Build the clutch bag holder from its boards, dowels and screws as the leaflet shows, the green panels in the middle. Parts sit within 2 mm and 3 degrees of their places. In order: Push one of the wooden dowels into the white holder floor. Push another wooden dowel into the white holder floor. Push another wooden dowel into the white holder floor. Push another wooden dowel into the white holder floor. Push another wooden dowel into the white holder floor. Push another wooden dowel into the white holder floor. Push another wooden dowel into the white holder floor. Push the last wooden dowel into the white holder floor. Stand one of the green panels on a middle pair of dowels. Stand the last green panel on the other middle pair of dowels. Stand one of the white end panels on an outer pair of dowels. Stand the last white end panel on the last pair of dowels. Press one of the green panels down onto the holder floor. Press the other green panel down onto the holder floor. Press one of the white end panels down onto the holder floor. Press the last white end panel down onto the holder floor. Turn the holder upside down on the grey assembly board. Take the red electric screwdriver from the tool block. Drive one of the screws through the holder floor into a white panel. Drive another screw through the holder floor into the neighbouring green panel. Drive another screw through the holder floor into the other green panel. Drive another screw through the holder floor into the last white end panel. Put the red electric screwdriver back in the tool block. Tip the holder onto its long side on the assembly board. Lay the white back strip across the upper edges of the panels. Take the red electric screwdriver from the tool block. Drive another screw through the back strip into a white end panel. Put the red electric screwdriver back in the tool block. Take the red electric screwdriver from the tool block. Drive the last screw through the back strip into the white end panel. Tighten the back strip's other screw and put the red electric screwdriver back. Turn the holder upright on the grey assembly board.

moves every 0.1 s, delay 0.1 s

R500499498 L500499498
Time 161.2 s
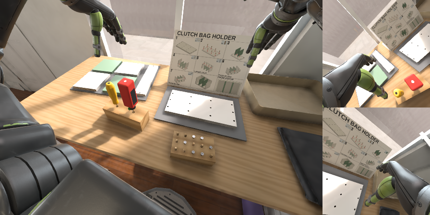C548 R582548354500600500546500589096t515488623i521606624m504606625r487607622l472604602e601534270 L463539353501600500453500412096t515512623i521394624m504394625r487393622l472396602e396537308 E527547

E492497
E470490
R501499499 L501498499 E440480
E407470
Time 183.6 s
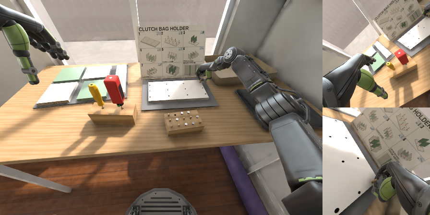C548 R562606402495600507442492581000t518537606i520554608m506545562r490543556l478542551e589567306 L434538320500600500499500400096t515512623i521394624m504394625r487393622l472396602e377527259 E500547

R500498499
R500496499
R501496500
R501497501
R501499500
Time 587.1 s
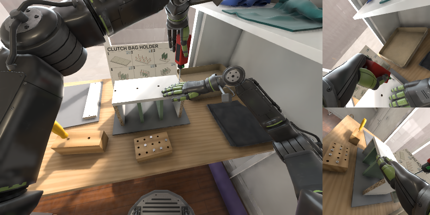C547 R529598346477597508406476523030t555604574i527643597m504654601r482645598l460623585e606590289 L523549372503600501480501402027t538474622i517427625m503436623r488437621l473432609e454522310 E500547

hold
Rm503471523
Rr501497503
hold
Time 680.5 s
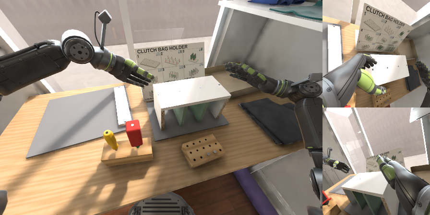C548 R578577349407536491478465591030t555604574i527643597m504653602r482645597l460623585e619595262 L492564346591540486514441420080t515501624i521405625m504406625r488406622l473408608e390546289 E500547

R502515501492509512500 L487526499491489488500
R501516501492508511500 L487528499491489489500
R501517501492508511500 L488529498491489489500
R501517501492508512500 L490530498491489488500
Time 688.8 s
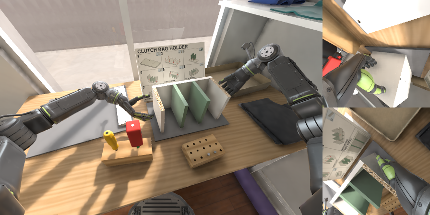C548 R569591365407536488529588538017t556604574i526634606m505638616r482633609l461619590e615571286 L487602349596501527482428567081t515501625i521405626m504405625r488405622l473407608e395575290 E500547

R509497491514499498500i500509491m500514487r500510491 L484477496518513505500r500498500
R506494492511499494500m500510489r500507493 L486477496518519505500
R503491492509499492500 L487476496518522505500e506483511
R501489492509499490500m500504495 L489475495518523504500e507482511
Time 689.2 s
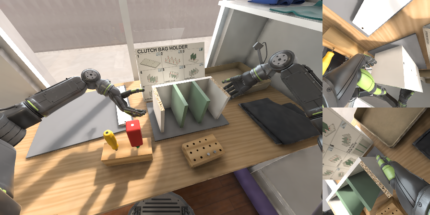C548 R572590362410543494534578552027t555604574i527643597m505650607r482644598l460621588e620572279 L481593347600503506500413549084t515503625i521403626m504404625r488403622l473407608e394571291 E500547

R499487491508498490500l500499501 L489476494518524503500
R497484490507497490500l500502497 L489478495518524502500
R494483491507497489500m500499500 L490480496517524501500
R492483491507497489500m500503496 L491482497517524500500
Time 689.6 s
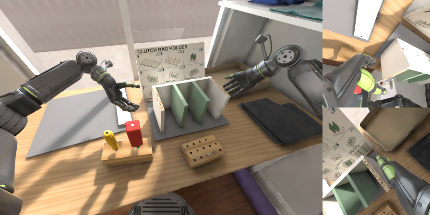C548 R571584358419559498544563564027t555604574i527643597m505650607r482645597l461620589e624569276 L476583344594511468517403516084t515503625i521403626m504404625r488403622l473407608e398563296 E500547

R491483491507496489500 L491483497518524500500
R490482492506495489500 L491485498518524499500
R488481492505495489500 L491487499517525499500
R486481492505494489500 L492490499517525499500
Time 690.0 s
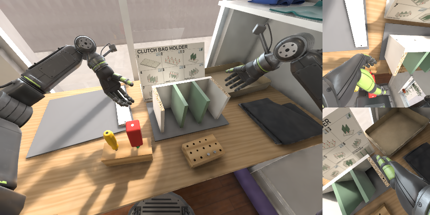C548 R568577355430572499549549572028t555604574i527643597m505650606r482645597l461621588e623565277 L471577342577523440516403483084t515503625i521403626m504404625r488403622l473407608e403558300 E500547

R485482493505494489500 L492492500517524498500
R484483493505494489500m500499500 L492494501517524498500
R483484493505493489500m500503496 L492496502517525498500e508490506
R482485494505492489500 L493499502517525498500e506488503
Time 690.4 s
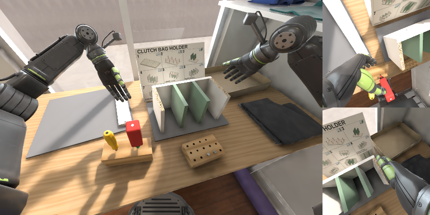C548 R561570352444583499549535580027t555604574i527643597m505648608r482645597l461621588e620561283 L467576342552539424502410455084t515503625i521403626m504404625r488403622l473407608e407555303 E500547

R481486495504492489500 L492501503517524497500
R479487496504492489500 L492503504517524496500e502493501
R479488496504491489500 L492505505518525496500
R478490497503491490500 L492507506518525497500
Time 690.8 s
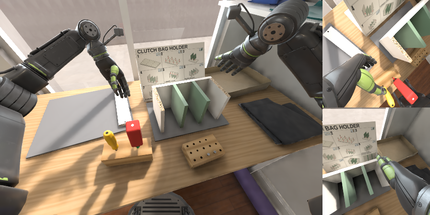C548 R554565351459591498543521588027t555604574i527643597m505650606r482645597l461621588e615557289 L463578344525558422477425437084t515503625i521403626m504404625r488403622l473407608e407551303 E500547

R478492498503490490500 L492510506518524496500
R478495499503489489500 L493513506518524496500
R477497499504489490500e484489513 L492515507518524496500
R476500500504488490500 L492517508518523495500
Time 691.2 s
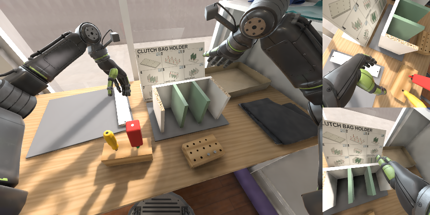C548 R544563351474597498532511594027t555604574i527643597m505650606r482645597l461621588e608552296 L458584349502577436449446433084t515503625i521403626m504404625r488403622l473407608e406554302 E500547

R476503501503487491500 L492520508518523494500
R476506503503486491500 L492523509519523494500
R476509504503484491500 L492526510519522494500
R477513504503482492500 L492529510519522494500
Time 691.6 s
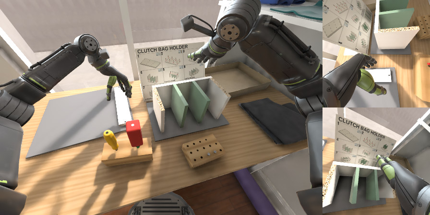C548 R534566352489599498511503599027t555604574i527643597m505650606r482645597l461621588e601551301 L455595354492592461423469444084t515503625i521403626m504404625r488403622l473407608e401561299 E500547

R478517504503481493500 L492531509520521493500
R482520505503478494500 L493533508520519492500
R485521505502476496500 L494532507519516492500
R492516503501481498500 L496524503514511493500
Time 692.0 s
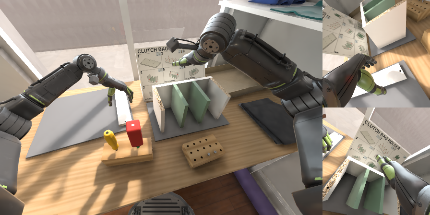C548 R526575355499600500478500598027t555604574i527643597m505650606r482645597l461621588e598556303 L452610360496600491408493463084t515503625i521403626m504404625r488403622l473407608e396571292 E500547

R497509501501487499500 L498514500509507495500
R500504499500493500500 L501505499505503498500
R501500499500498501500
R502499499
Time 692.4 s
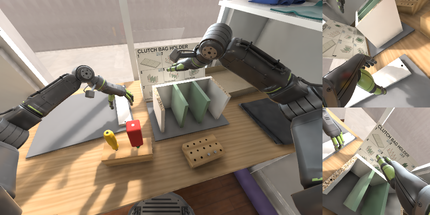C548 R525578355501600500466500594027t555604574i527643597m505650606r482645597l461621588e599558302 L452614361500600500405500468084t515503625i521403626m504404625r488403622l473407608e394574290 E500547

L500499499
hold
hold
L501499498
R501499498 L502499498
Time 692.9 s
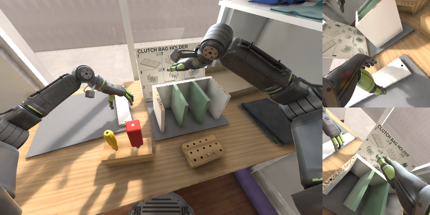C548 R526578355500600500466500594027t555604574i527643597m505650606r482645597l461621588e599558302 L451614360500600500405500468084t515503625i521403626m504404625r488403622l473407608e394574289 E500547

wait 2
L501499499
hold
L501503500
L501510500
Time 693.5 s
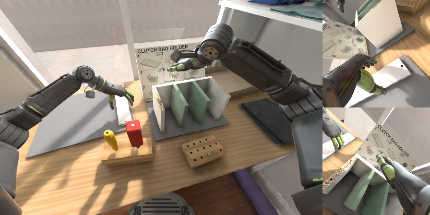C548 R526578355500600500466500594027t555604574i527643597m505650606r482645597l461621588e599558302 L452614360500600500405500468084t515503625i521403626m504404625r488403622l473407608e394574290 E500547

L501515500
L500517500
L500516500
L500515499
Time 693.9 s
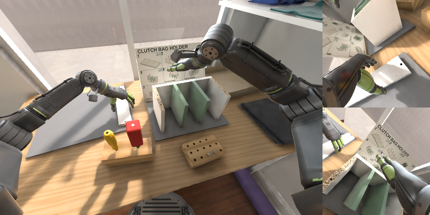C548 R526578355500600500466500594027t555604574i527643597m505650606r482645597l461621588e599558302 L452620361500600500405500468084t515503625i521403626m504404625r488403622l473407608e395577289 E500547

L501510499
L501504499
hold
hold
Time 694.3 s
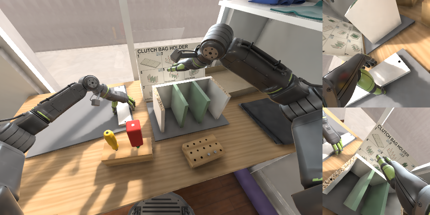C548 R526578355500600500466500594027t555604574i527643597m505650606r482645597l461621588e599558302 L452625361500600500405500468084t515503625i521403626m504404625r488403622l473407608e396579289 E500547

Rt503498501i500499502l500500499
Rt519481511i498491510m500498501r500498503
Rt521452530i497482517m499482512r502489511l501500500
Rt499425543i495469522m499467516r503480517l504496505
Rt456412538m500464513r504471518l508490509
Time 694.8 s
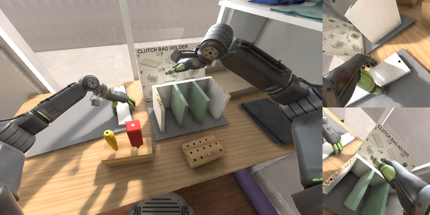C548 R526578355500600500466500594046t576572595i524630611m504637617r483638605l462618591e599558302 L452625361500600500405500468084t515503625i521403626m504404625r488403622l473407608e396579289 E500547

Rt442431519i498482509m500479505r503480511l509488510
Rt461461503m500489501r502484507
Rt483483497r501491503l503495504
Rt492493498m500498500
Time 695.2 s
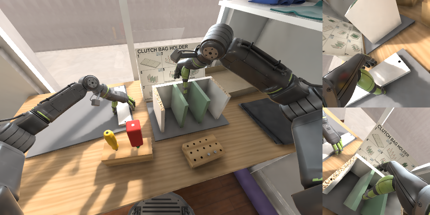C548 R526578355500600500466500594096t522492624i521607624m504607625r487611621l471606601e599558302 L452625361500600500405500468084t515503625i521403626m504404625r488403622l473407608e396579289 E500547

Rt494497499
hold
hold
Lt500497500i500504500m500505500r500505500l500506502
